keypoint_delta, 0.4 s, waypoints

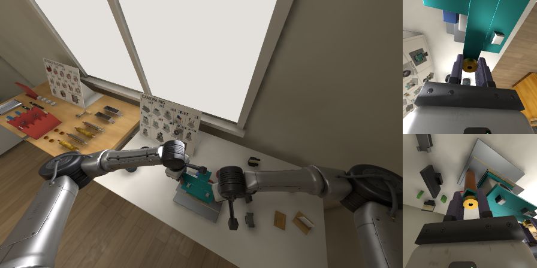R 88 571 124, 0 100 0, -97 0 -24, 29. L -91 571 215, 0 100 0, -42 0 -91, 27. Base. Camera 779, 0 80 60, 100 0 0

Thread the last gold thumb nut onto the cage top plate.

R500501502515500504485500496 L499503500511500525489500476 B500500500
